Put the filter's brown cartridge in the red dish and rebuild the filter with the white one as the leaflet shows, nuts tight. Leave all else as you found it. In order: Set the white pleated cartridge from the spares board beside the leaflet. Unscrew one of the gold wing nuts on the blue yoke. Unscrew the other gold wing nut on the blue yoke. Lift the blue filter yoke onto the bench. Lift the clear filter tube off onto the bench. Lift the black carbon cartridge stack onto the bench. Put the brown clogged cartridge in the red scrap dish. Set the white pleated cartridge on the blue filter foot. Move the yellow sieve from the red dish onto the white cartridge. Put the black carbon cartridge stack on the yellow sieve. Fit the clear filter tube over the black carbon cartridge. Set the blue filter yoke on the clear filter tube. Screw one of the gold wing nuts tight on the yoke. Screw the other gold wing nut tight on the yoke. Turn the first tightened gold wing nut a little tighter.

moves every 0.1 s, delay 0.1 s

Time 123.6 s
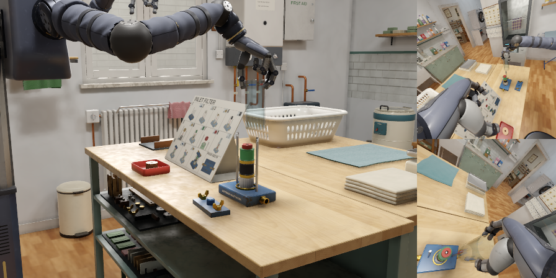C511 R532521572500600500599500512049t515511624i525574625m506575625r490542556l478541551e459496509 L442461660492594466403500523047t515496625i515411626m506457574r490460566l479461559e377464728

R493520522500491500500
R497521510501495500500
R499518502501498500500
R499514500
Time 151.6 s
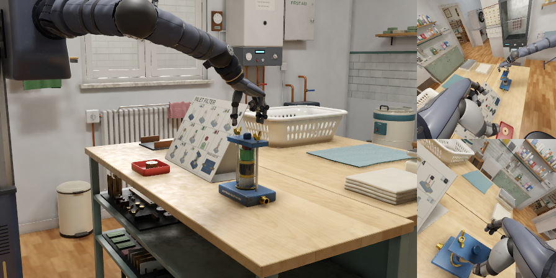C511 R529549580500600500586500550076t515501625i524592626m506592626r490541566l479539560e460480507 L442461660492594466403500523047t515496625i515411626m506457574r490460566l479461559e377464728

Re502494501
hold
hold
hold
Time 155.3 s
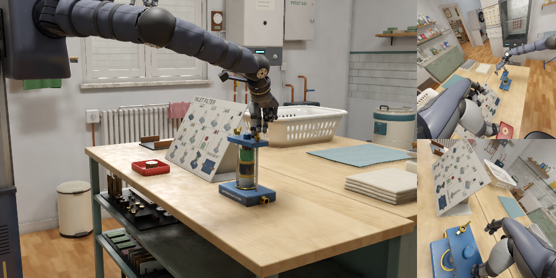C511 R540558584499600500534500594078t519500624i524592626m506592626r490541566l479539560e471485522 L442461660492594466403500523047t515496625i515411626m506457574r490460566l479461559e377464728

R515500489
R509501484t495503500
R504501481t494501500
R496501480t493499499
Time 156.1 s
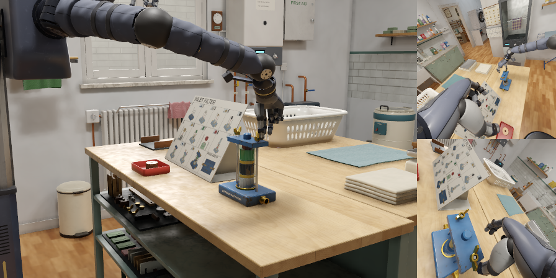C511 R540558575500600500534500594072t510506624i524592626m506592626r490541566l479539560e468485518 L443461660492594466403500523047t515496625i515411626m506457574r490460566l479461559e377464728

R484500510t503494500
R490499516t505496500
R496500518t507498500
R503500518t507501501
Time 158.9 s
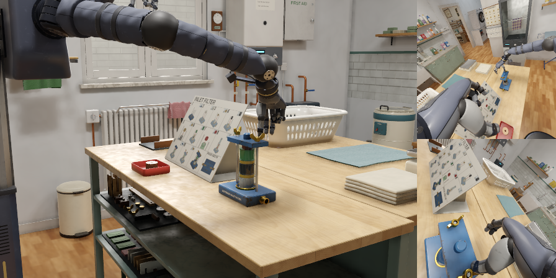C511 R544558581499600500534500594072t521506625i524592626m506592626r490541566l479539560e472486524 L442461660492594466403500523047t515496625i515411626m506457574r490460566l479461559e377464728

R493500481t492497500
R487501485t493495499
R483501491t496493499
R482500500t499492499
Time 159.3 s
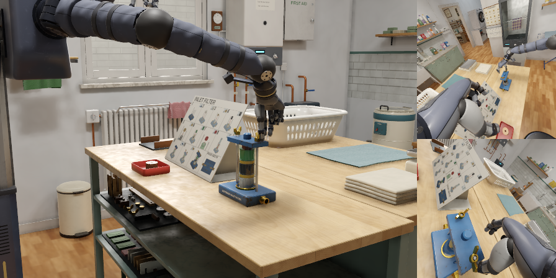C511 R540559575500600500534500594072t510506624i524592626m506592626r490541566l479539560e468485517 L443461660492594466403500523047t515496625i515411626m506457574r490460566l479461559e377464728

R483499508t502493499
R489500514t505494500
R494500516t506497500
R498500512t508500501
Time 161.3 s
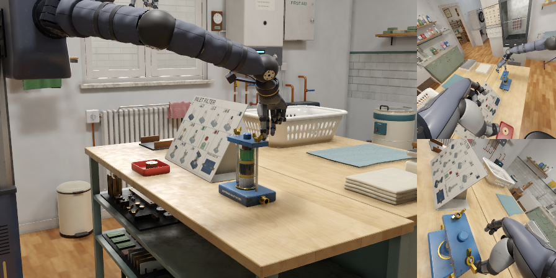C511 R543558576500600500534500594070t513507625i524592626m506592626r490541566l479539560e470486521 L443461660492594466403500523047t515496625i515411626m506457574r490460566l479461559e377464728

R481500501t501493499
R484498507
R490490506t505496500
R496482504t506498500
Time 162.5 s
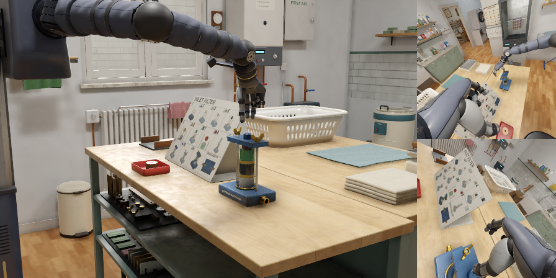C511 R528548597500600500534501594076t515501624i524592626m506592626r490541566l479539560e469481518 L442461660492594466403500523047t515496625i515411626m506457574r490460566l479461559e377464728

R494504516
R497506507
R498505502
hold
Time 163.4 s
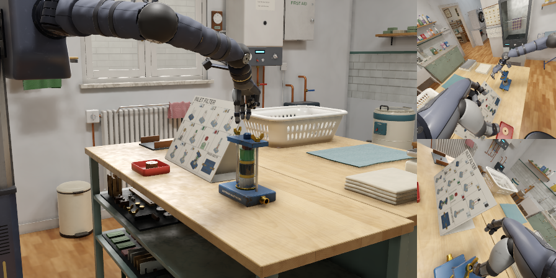C511 R527550600500600500534500594076t515501624i524592626m506592626r490541566l479539560e470482520 L442461660492594466403500523047t515496625i515411626m506457574r490460566l479461559e377464728

R503513492
R501515496
R499514499
R492508501
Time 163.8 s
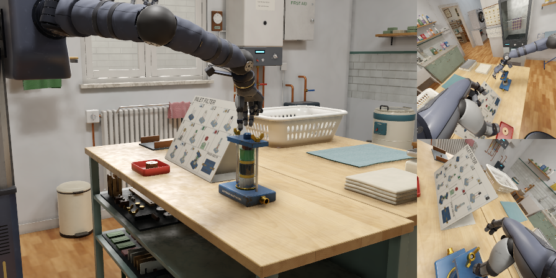C511 R529555597500600500534500594076t515501624i524592626m506592626r490541566l479539560e470484520 L442461660492594466403500523047t515496625i515411626m506457574r490460566l479461559e377464728

R485502501
R483500505
R485500510
R490500515t503499500
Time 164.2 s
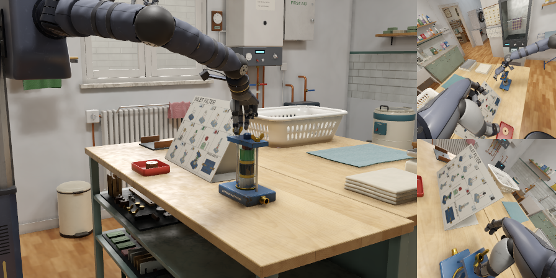C511 R524557598500600500534500594075t512502624i524592626m506592626r490541566l479539560e469484518 L443461660492594466403500523047t515496625i515411626m506457574r490460566l479461559e377464728

R497500519t504500501
R504500519t505501501
R510499516t505504501
R515499510
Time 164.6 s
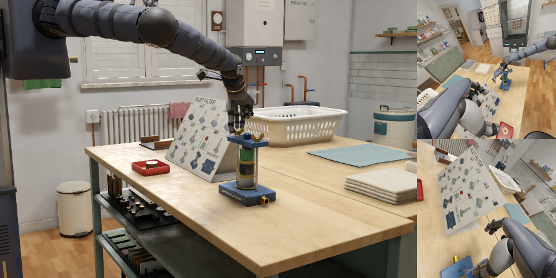C511 R522558604500600500534500594081t514497624i524592626m506592626r490541566l479539560e471485521 L442461660492594466403500523047t515496625i515411626m506457574r490460566l479461559e377464728

R518500504t501507501
R518500496t499507501
R516500490t496506500e501498502
R510500485t495504500
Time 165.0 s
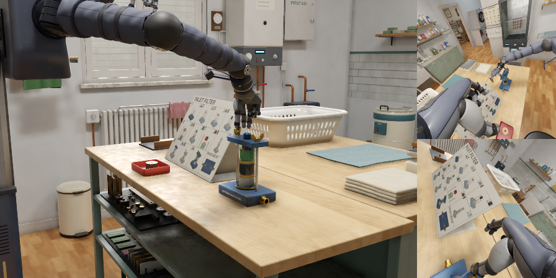C511 R529557606499600500534500594076t521501625i524592626m506592626r490541566l479539560e473486526 L442461660492594466403500523047t515496625i515411626m506457574r490460566l479461559e377464728

R504500481t493501499
R497501480t493499499
R491501483t493496499
R485501488t495493499
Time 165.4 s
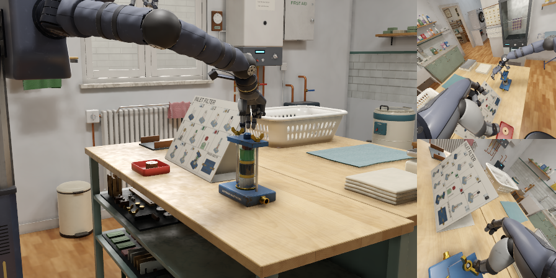C511 R531557600500600500534500594069t517509625i524592626m506592626r490541566l479539560e472485523 L442461660492594466403500523047t515496625i515411626m506457574r490460566l479461559e377464728

R482501494t497492500
R481501502t500492500
R483501510t503493500
R489500515t505495500
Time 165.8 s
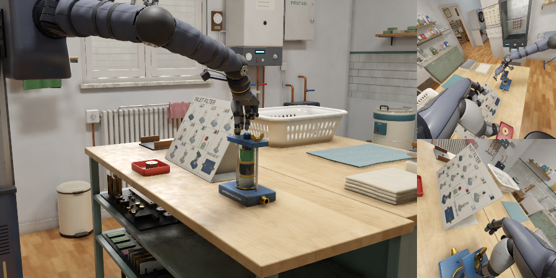C511 R524558598500600500534500594075t509502624i524592626m506592626r490541566l479539560e469484518 L443461660492594466403500523047t515496625i515411626m506457574r490460566l479461559e377464728

R495500518t506498500
R503500518t507501500
R510500516t506503501
R515499511t505505501
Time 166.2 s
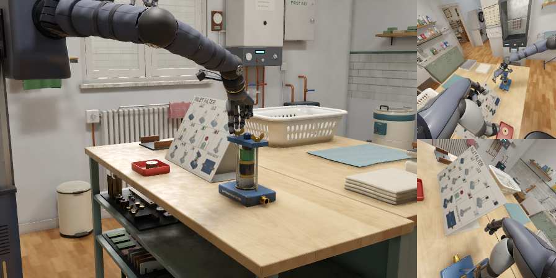C511 R523558605500600500534501594082t514496624i524592626m506592626r490541566l479539560e471485523 L442461660492594466403500523047t515496625i515411626m506457574r490460566l479461559e377464728

R518499506t502506501
R518499498501500499500t500508501
R516499491t497508501
R512500485t495506500
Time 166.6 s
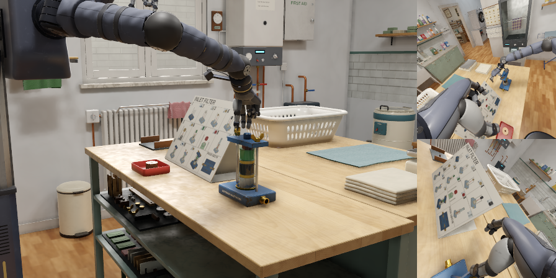C511 R528558607500600500534500594079t521499624i524592626m506592626r490541566l479539560e473487526 L442461660492594466403500523047t515496625i515411626m506457574r490460566l479461559e377464728

R507501481t493503500
R499501480t492500500e494494488
R492501481t492497500
R486501487t493495499
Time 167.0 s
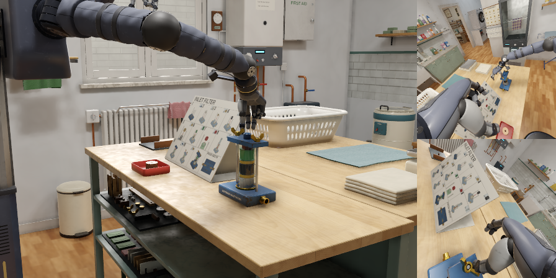C511 R531558601500600500534500594069t518508625i524592626m506592626r490541566l479539560e472486523 L442461660492594466403500523047t515496625i515411626m506457574r490460566l479461559e377464728

R482501493t496493499
R482501500t500492499
R484500508t503493499
R488500514t505494500
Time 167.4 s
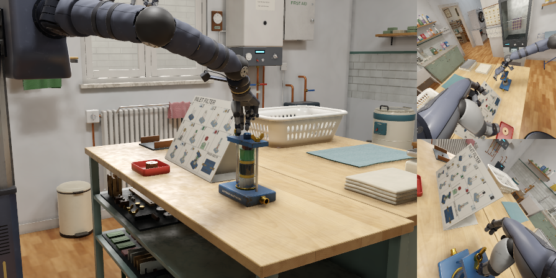C511 R525558598500600500534499594074t509504624i524592626m506592626r490541566l479539560e469484518 L443461660492594466403500523047t515496625i515411626m506457574r490460566l479461559e377464728

R494500518t506497500
R501500519t507500501
R508500517t507502501
R514499512t506504501
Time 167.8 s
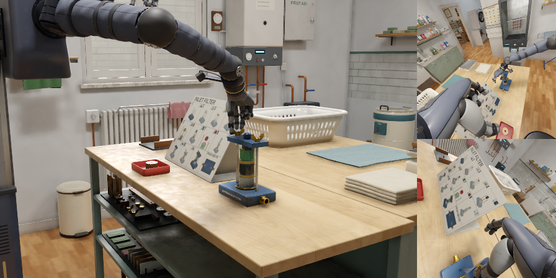C511 R522558604500600500534500594081t512496623i524592626m506592626r490541566l479539560e470485521 L442461660492594466403500523047t515496625i515411626m506457574r490460566l479461559e377464728

R518499506t503506501
R519499499t500507501
R517500492t497508501
R512500485t495506500
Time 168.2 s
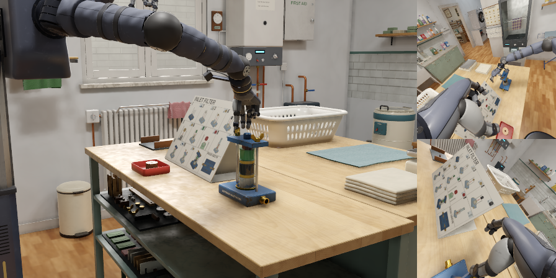C511 R528558607500600500534500594079t521498624i524592626m506592626r490541566l479539560e473487526 L442461660492594466403500523047t515496625i515411626m506457574r490460566l479461559e377464728

R507500481t493504500
R500501480t492501500
R493501481t492498500
R487501486t493495499
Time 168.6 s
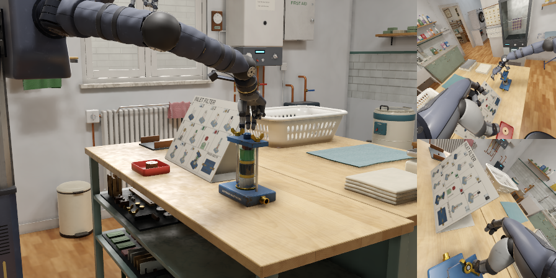C511 R530558600500600501534499594069t517509625i524592626m506592626r490541566l479539560e471486522 L442461660492594466403500523047t515496625i515411626m506457574r490460566l479461559e376464728

R483501491t496492499
R482501499t499491499
R483500507t502492499e499495497
R488500513t504494500
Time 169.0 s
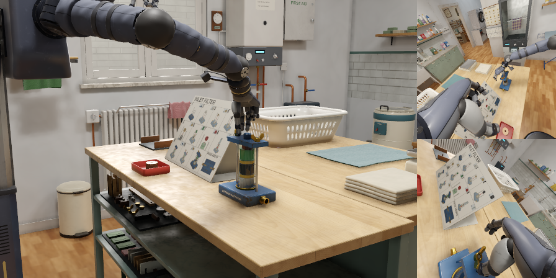C511 R524559598500600500534500594075t509502624i524592626m506592626r490541566l479539560e469484518 L443461660492594466403500523047t515496625i515411626m506457574r490460566l479461559e377464728

R494500516t506497500
R497500512t507499501
Rt507502501
Rt506504501
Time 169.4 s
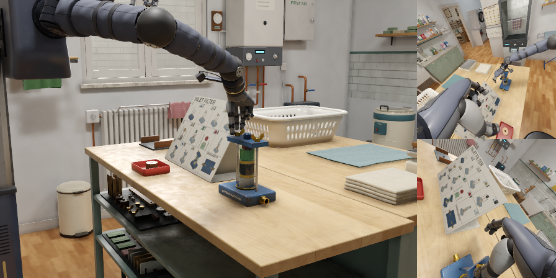C511 R522559603500600500534500594082t513496623i524592626m506592626r490541566l479539560e470485520 L443461660492594466403500523047t515496625i515411626m506457574r490460566l479461559e377464728

R500499501t505506501
Rt504506501
R501500504t503506501
R505499511t502506501
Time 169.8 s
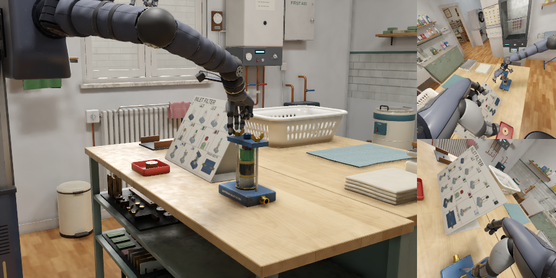C511 R522558603500600500534500594080t516498624i524592626m506592626r490541566l479539560e470485520 L442461660492594466403500523047t515496625i515411626m506457574r490460566l479461559e377464728

R509499514t501506501
R514499510t500507501
R517499504t498506500
R518499497t497506500
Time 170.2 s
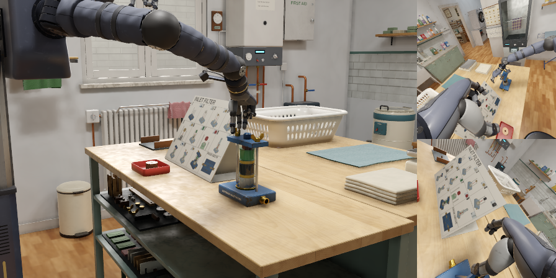C511 R525558607500600500534500594077t519500625i524592626m506592626r490541566l479539560e472486524 L442461660492594466403500523047t515496625i515411626m506457574r490460566l479461559e377464728

R515500489
R510501484t495501500
R504501481
R497501481t494497499
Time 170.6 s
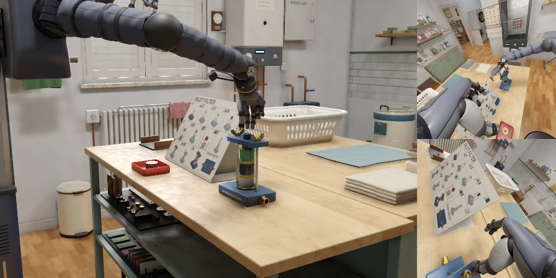C511 R531558604500600500534500594070t519507625i524592626m506592626r490541566l479539560e473487526 L442461660492594466403500523047t515496625i515411626m506457574r490460566l479461559e377464728

R490501483t495495499
R485501488t497493499
R482501495t499492499
R482500504t502492500
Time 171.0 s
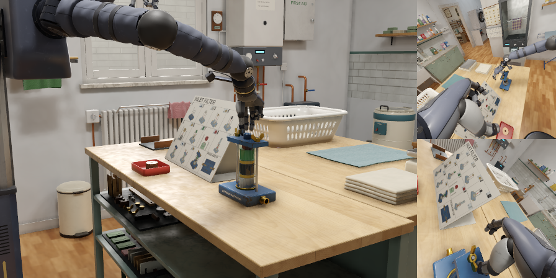C511 R528558598501600500534499594071t511506624i524592626m506592626r490541566l479539560e470486520 L443461660492594466403500523047t515496625i515411626m506457574r490460566l479461559e377464728

R486497507t503493500
R492491505t505495500
R497486502t506498500
R499483501t506501501e500491498
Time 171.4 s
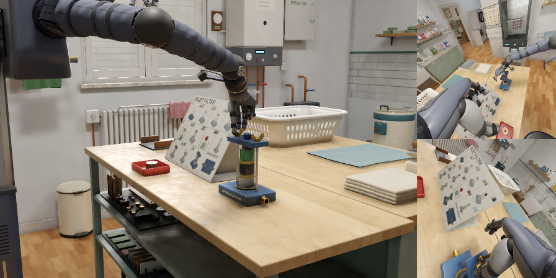C511 R523557599500600500534500594080t511497624i524592626m506592626r490541566l479539560e468484517 L443461660492594466403500523047t515496625i515411626m506457574r490460566l479461559e377464728

R499485501t505503501
R500491500t501504501
Rt499503500
R501500500
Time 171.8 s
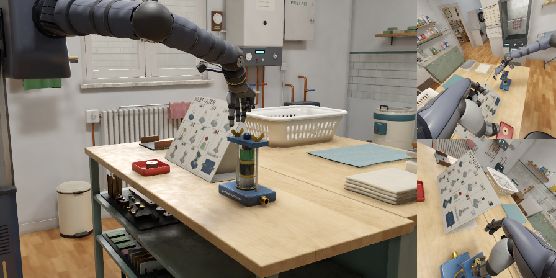C511 R522551599500600500534500594078t516499624i524592626m506592626r490541566l479539560e468482517 L442461660492594466403500523047t515496625i515411626m506457574r490460566l479461559e377464728

hold
hold
R499498496500494500500t500503500i500497500m500497500
R498496491499488500500t500512500i500489500m500488500
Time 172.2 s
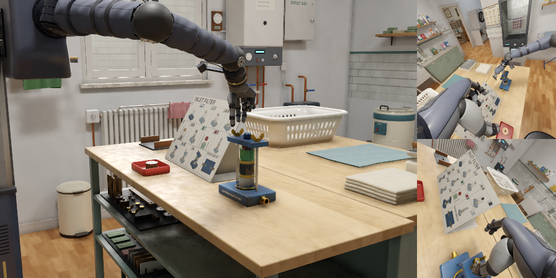C511 R523551599500600500533500594076t515501624i524592626m506592626r490541566l479539560e468482517 L442461660492594466403500523047t515496625i515411626m506457574r490460566l479461559e377464728

R498494486499482500500t500512500i500489500
R498494485500477500500t500512500i500489500m500488500
R498496488500477500500t500511500i500488500m500488500
R498498492500481500500t500510500i500488500m500488500
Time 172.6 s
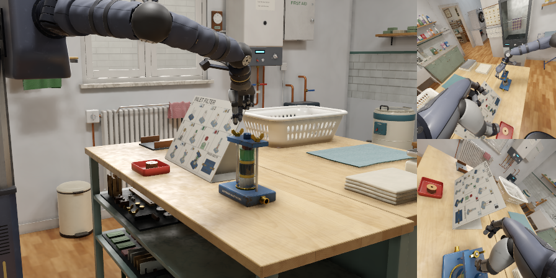C511 R522549593501600500505500600050t515514624i524579626m506579626r490541566l479539560e468483517 L442461660492594466403500523047t515496625i515411626m506457574r490460566l479461559e377464728

R499501495500486501500t500509500i500487500m500488500
R500503498500491501500t500509500i500494500m500494500
R500503500500496500500t500500499m500498499
Rt500509498i499494498m500494498r500500498l500500498
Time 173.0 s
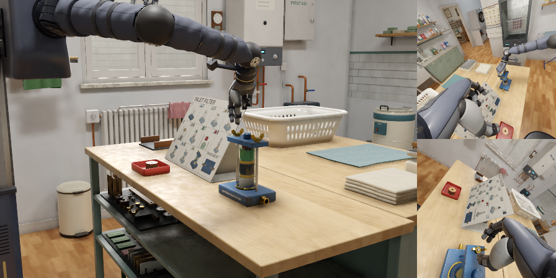C511 R521550591500600500486500599026t515525625i524566626m506566626r490541566l479539560e469484519 L442461660492594466403500523047t515496625i515411626m506457574r490460566l479461559e377464728

Rt500501500i500498500m500499500r500499500l501500500
Rt500509499i499495499m500495499r500500499l500500499
Rt501516496i499492498m499493498r500500497l501501498
Rt500501500i500500499m500499500r500500501l500500501
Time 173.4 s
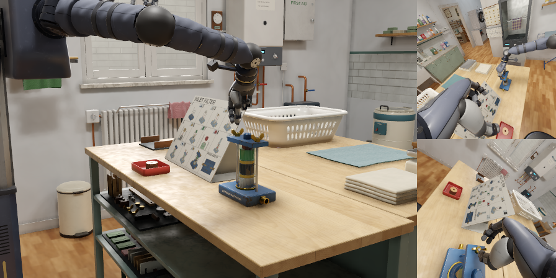C511 R521550591500600500486500599017t515531623i523562625m506563624r490540565l479539559e469484519 L442461660492594466403500523047t515496625i515411626m506457574r490460566l479461559e377464728

R500501500t499495501i501504501m500504501l500500501
R500508499r500500502
R500516499
R500519500
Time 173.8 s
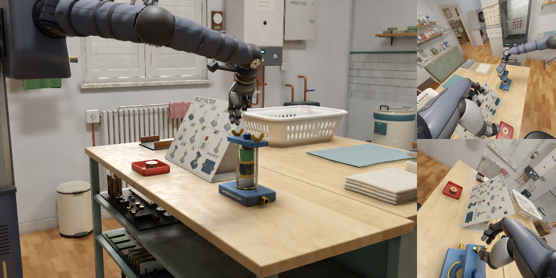C511 R521551591500600500486500599019t515530624i524564625m506564625r490540566l478539559e469484519 L442461660492594466403500523047t515496625i515411626m506457574r490460566l479461559e377464728

R500517500500502500500
R500510501499516500500
R499503501499532500500
R499499501500537499500
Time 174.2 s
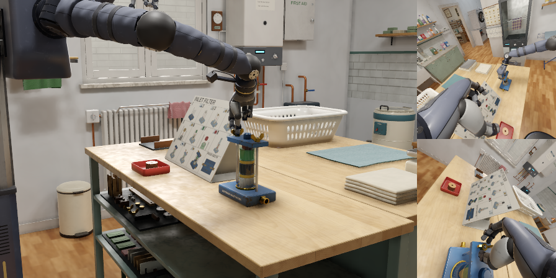C511 R522558591500600499503501600021t515529624i524564625m506565625r490540566l478539559e467485517 L443461660492594466403500523047t515496625i515411626m506457574r490460566l479461559e377464728

R499499501500533499500
R500499501501530500500e495489491
R501500502501529500500t501500501
R501500502500529500500m500498500
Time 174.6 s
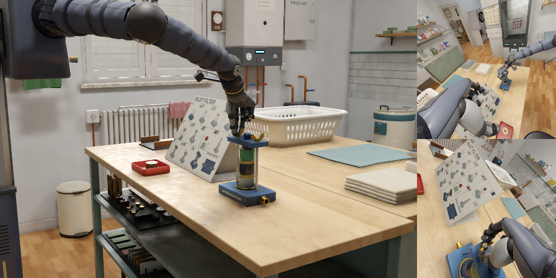C511 R521558592500600499545501589022t514528624i524564625m506566625r490540566l478539559e465482513 L442461660492594466403500523047t515496625i515411626m506457574r490460566l479461559e377464728

R501500501500529500500t502501501m500498500
R501500501500529500500m500498500
R501500501500533500500t503502500
R502500501500539499500t503502499
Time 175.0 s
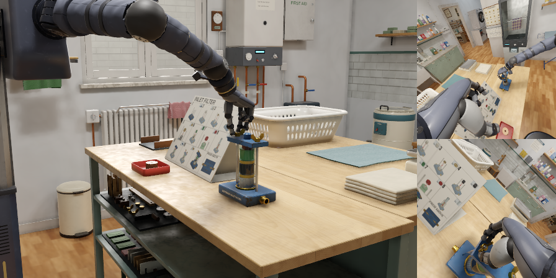C511 R522558592499600500578501563023t514527625i524564625m507566626r490540566l478539559e465481512 L442461660492594466403500523047t515496625i515411626m506457574r490460566l479461559e377464728

R502500501500544499500t503503499m499497499
R503500501500548500500t503503499
R503500500500550500500t504503500
R503500500499551500500
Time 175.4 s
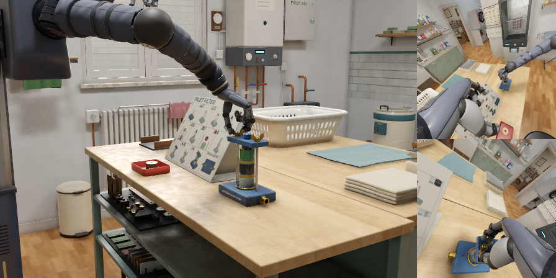C511 R523558593500600501600500495023t513527625i524564625m506566626r490540566l478539559e471487522 L442461660492594466403500523047t515496625i515411626m506457574r490460566l479461559e377464728

R502500499499550500500t505505499m500497498
R502500499499547500500t506506499
R501500499499543501500t508507499m499496498
R501499498499541501500t510507499e509509534
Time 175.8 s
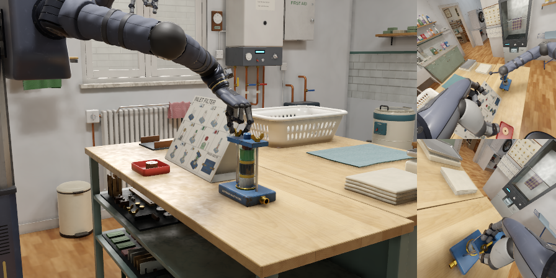C511 R524558592501600501573500432025t509526624i524564625m507567626r490540566l478539559e476494537 L442461660492594466403500523047t515496625i515411626m506457574r490460566l479461559e377464728

R501500498499536501500t512508499m498495498
R500500499499522500500t513508499m498494498
R499499499t515509499
Rt516509498m498493498
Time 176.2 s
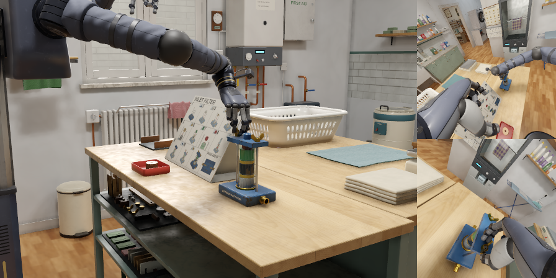C511 R524558592501600500541499409025t508526624i524564625m507567626r490540566l478539559e478496545 L442461660492594466403500523047t515496625i515411626m506457574r490460566l479461559e377464728

Rt517510498m498492498
R499500499500497501500t518507498i500504500m498496498
R499500500500485501500t518507498m497496497
R499496500500479501500t518506498
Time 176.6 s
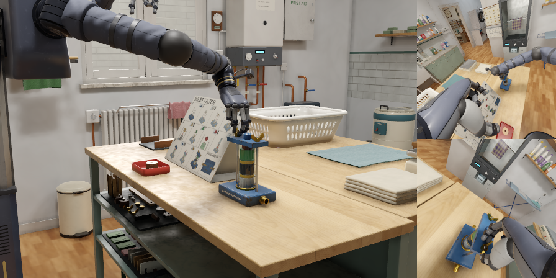C511 R524558592500600500543500410025t510526624i524565625m507567626r490540566l478539559e478496544 L442461660492594466403500523047t515496625i515411626m506457574r490460566l479461559e377464728

R500486499501487500500t517506498m498497498
R501478499501495500500t514505498
R501479501500493500500
R501487499500485500500t500503499m500499499e498488486
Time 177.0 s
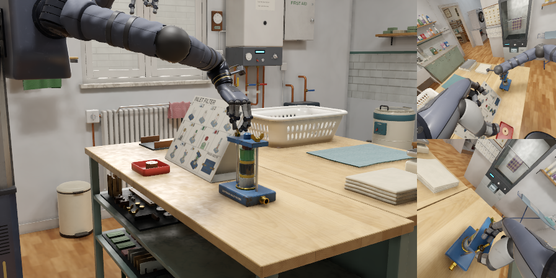C511 R524552591500600500563500422022t527529623i524568625m505565624r490540566l478539559e477492537 L442461660492594466403500523047t515496625i515411626m506457574r490460566l479461559e377464728

R503493495500472500500t489496501m501503501e492486472
R505495488501461500500t487495502m502504502e485485461
R507496483501454500500t491495502e478483453
R507497481501451500500
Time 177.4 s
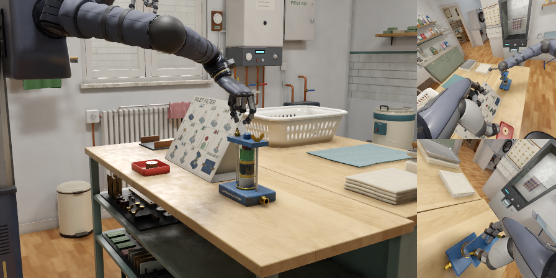C511 R525549590500600500587500451025t519528624i524568625m505567624r490540566l478539559e474487527 L442461660492594466403500523047t515496625i515411626m506457574r490460566l479461559e377464728

R507497482501451500500
R507497483501453500500t499500500
R507498486500460500500
R506499488501466500500
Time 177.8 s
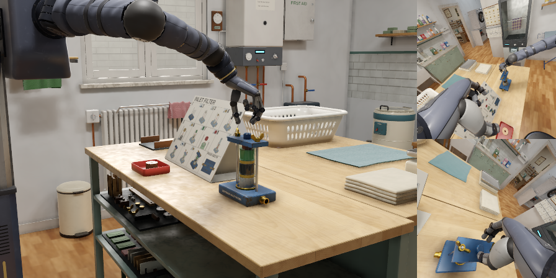C511 R528548582499600499598501521028t516525625i524568625m506568625r490540566l478539559e463480510 L442461660492594466403500523047t515496625i515411626m506457574r490460566l479461559e377464728

R506500488501469500500
R506500487501470500500
R505500488501471500500
R505500489501472500500
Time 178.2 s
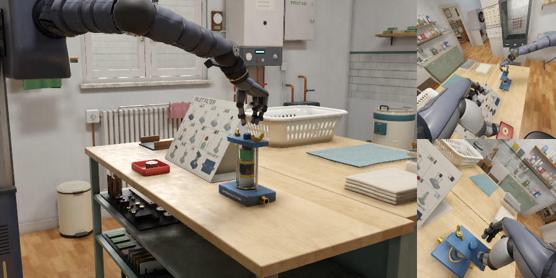C511 R531548576499600499576501565028t515525625i524568625m506568625r490540566l478539559e459478506 L442461660492594466403500523047t515496625i515411626m506457574r490460566l479461559e377464728

R505500490500470500500
R504501490500467500500
R504502490501465500500
R503502492501468500500
